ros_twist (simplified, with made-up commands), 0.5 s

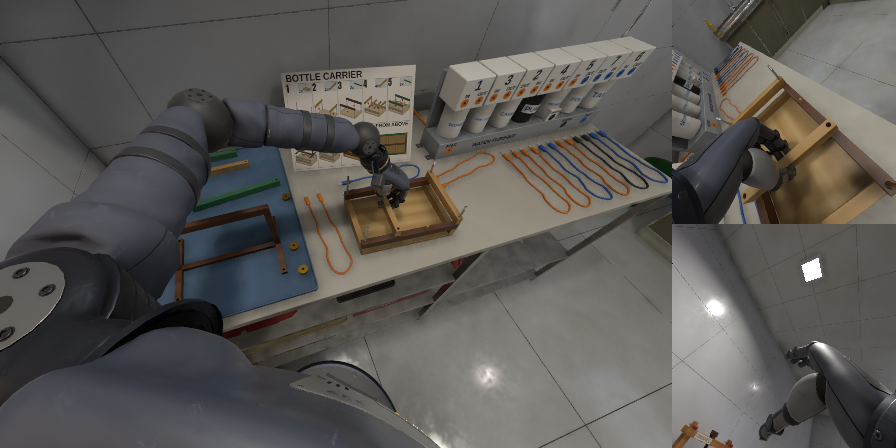R 418 18 908, 98 20 -2, 1 5 100, 96, tips 15 -12 123, 21 106 124, 4 106 125, -13 107 122, -28 104 102. L 590 90 86, -8 9 -99, -50 86 11, 13, tips 15 -32 125, 21 -60 126, 4 -59 125, -12 -56 122, -28 -56 109. Base. Head 25 55. Camera 116 30 643, 52 24 -82, 42 -91 0

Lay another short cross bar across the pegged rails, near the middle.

right_twist: {linear: {x: 0.000, y: 0.000, z: 0.000}, angular: {x: 0.00, y: 0.00, z: 0.00}}
right_gripper: {position: 0.096}
right_thumb: {thumb_x: 0.000, thumb_y: 0.000, thumb_z: 0.000}
right_index: {index_x: 0.000, index_y: 0.000, index_z: 0.000}
right_middle: {middle_x: 0.000, middle_y: 0.000, middle_z: 0.000}
right_ring: {ring_x: 0.000, ring_y: 0.000, ring_z: 0.000}
right_little: {little_x: 0.000, little_y: 0.000, little_z: 0.000}
left_twist: {linear: {x: 0.000, y: 0.000, z: -0.013}, angular: {x: 0.00, y: 0.00, z: 0.00}}
left_gripper: {position: 0.000}
left_thumb: {thumb_x: 0.000, thumb_y: 0.000, thumb_z: 0.000}
left_index: {index_x: 0.000, index_y: 0.000, index_z: 0.000}
left_middle: {middle_x: 0.000, middle_y: 0.000, middle_z: 0.000}
left_ring: {ring_x: 0.000, ring_y: 0.000, ring_z: 0.000}
left_little: {little_x: 0.000, little_y: 0.000, little_z: 0.000}
cmd_vel: {linear: {x: 0.000, y: 0.000}, angular: {z: 0.000}}
head: {pan: 0.00, tilt: 0.00}
